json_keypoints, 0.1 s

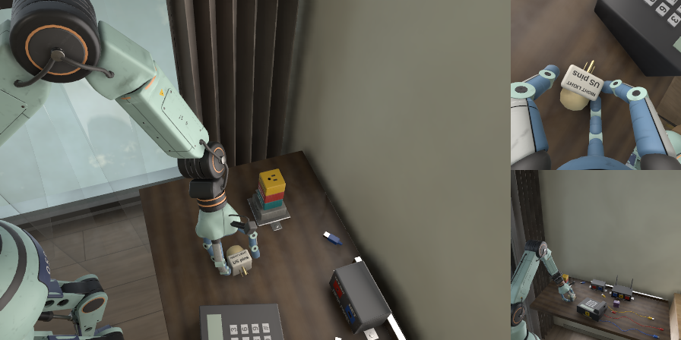R 403 -238 28, -7 -49 -87, -99 13 1, 51, tips 0 -67 147, 15 8 146, -14 8 146. Base. Camera 210 -587 847, 37 51 -78, 84 -54 4
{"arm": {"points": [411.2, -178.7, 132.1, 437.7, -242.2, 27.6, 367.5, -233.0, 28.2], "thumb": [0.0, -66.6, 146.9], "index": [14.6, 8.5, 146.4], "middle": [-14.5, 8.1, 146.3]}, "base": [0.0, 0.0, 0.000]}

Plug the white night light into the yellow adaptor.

{"arm": {"points": [411.1, -178.6, 132.1, 431.0, -241.3, 27.7, 374.1, -233.8, 28.2], "thumb": [0.0, -55.2, 146.7], "index": [11.0, 6.7, 146.4], "middle": [-10.9, 6.3, 146.2]}, "base": [-0.1, 0.0, 0.000]}
